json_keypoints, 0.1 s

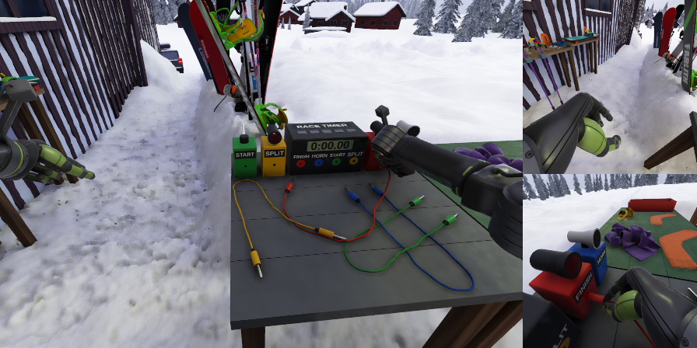R 726 -470 827, 62 0 -79, -3 -100 -2, 0, tips 14 39 124, 16 55 125, 6 44 64, -10 41 57, -21 40 51. L 589 308 949, 46 -46 -76, -71 -71 0, 17, tips 15 -24 124, 15 -69 126, 6 -43 75, -10 -40 66, -22 -39 60. Base. Camera 112 -10 1220, 84 -10 -54, -11 -99 0
{"right": {"points": [652.0, -469.3, 921.7, 726.5, -459.5, 827.6, 725.9, -479.5, 827.2], "thumb": [14.3, 39.4, 124.2], "index": [16.2, 55.0, 125.3], "middle": [6.2, 44.3, 64.1], "ring": [-10.2, 41.4, 56.9], "little": [-21.4, 40.4, 51.5]}, "left": {"points": [533.7, 363.3, 1040.6, 575.3, 295.2, 949.1, 601.8, 321.7, 949.1], "thumb": [14.9, -24.0, 124.4], "index": [15.2, -69.5, 125.6], "middle": [6.2, -43.4, 74.6], "ring": [-9.8, -40.0, 66.4], "little": [-21.6, -39.2, 59.9]}, "base": [0.0, 0.0, 0.000]}

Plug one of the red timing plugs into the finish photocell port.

{"right": {"points": [651.2, -469.2, 922.9, 725.8, -459.3, 828.8, 725.3, -479.2, 828.5], "thumb": [16.4, 50.8, 120.2], "index": [18.2, 44.1, 121.3], "middle": [6.2, 45.2, 62.3], "ring": [-10.5, 41.9, 56.1], "little": [-21.3, 41.4, 50.8]}, "left": {"points": [533.0, 363.5, 1040.9, 574.6, 295.3, 949.4, 601.2, 321.9, 949.4], "thumb": [14.7, -23.9, 124.5], "index": [15.0, -70.0, 125.5], "middle": [6.1, -43.7, 73.8], "ring": [-10.0, -40.0, 65.8], "little": [-21.0, -39.2, 59.3]}, "base": [-0.2, 0.0, 0.000]}
